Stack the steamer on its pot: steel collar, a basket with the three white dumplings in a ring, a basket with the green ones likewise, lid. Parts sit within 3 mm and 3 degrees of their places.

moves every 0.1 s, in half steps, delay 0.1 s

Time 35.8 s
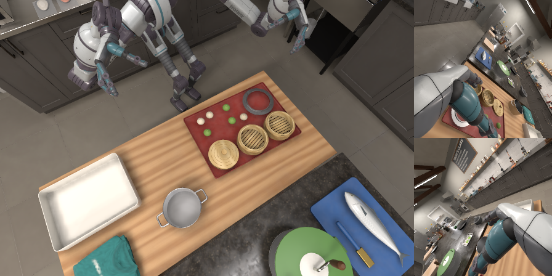C568 R434645366574528439435506424119t521486652i530630654m506630655e341719426 L586667437430532436428470563119t521513652i530370654m506370654e592741548

hold
R500494500e508504494 L500494500
R498482501e526504483 L500480500e506476508
R498466501e538498476 L499462502e508456515
R499452502e541484474 L499448502e508444515
R499442502498500499500e539470472 L499440502498500499500e507436510
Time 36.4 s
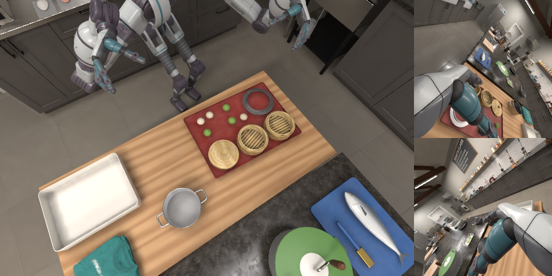C568 R433639366574528439435506424119t521486652i530630654m506630655e346719423 L585661437430532436428470563119t521513652i530370654m506370654e593736549

R499446502e534468475 L499444502e505442510
R500454500e530472482 L499454502e502450509
R500458500e527472485 L498458499e499452510
R500462500e528476489 L500462500e497454510
R500462500e532478491 L500464500e497454512
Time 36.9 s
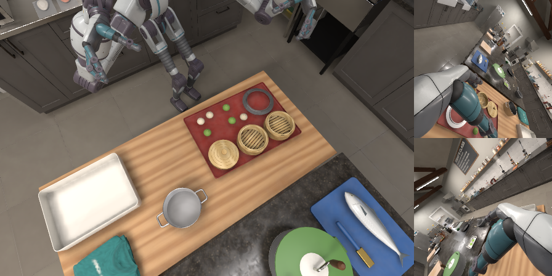C568 R433626366574527439435506424119t521486652i530630654m506630655e355711417 L585647437430532436428471563119t521513652i530370654m506370654e594721552

R501464498e541482489 L502466501e496454515
R503474497502500501500e548492491 L502474499e492458519
R503490497e552508492 L503496497502500501500e492476519
R505502497e537512494
Re516506496 L501508498
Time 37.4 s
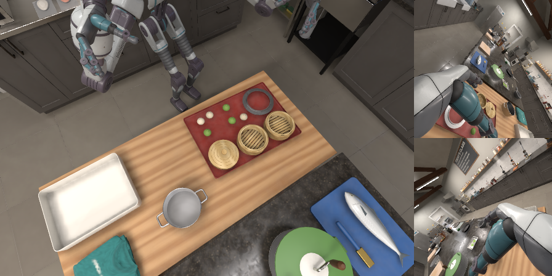C568 R433620366574528439435506424119t521486652i530630654m506630655e366709415 L586642437430532436429470563119t521514652i530370654m506370654e593710556

L500496500
hold
hold
B500499500
R500500500 B500496501
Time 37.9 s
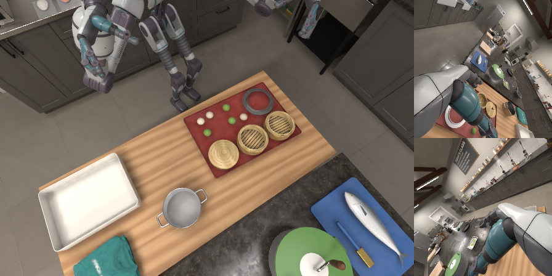C568 R434620366574528439435506424119t521486652i530630654m506630655e368710414 L586642437430532436428470563119t521514652i530370654m506370654e593711556

B501492502
B502487502
B502484502
B502480503
B502477504
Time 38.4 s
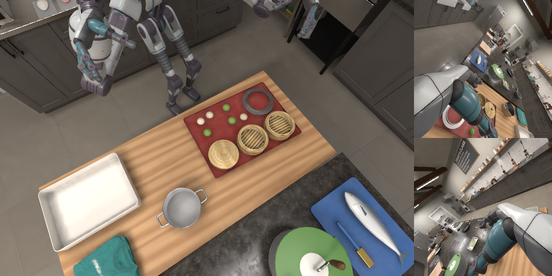C568 R432620361575528439436506424119t521486652i530630654m506630655e366710410 L583642433431532436428470563119t521514652i530370654m506370654e590710553

B503474505
B503471506
B503468506
B503466506
B504464506
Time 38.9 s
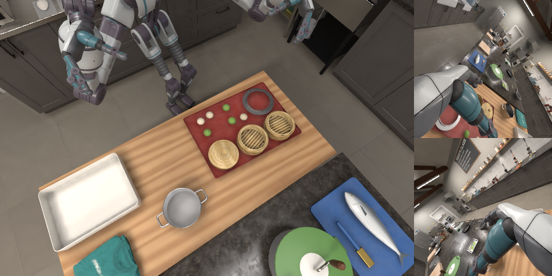C568 R426620349576528441437506422119t521486652i530630654m506630655e360710397 L577642423432532434427470561119t521514652i530370654m506370654e581710544

B504463507
B504462507
B504461507
B504460507
B504460507
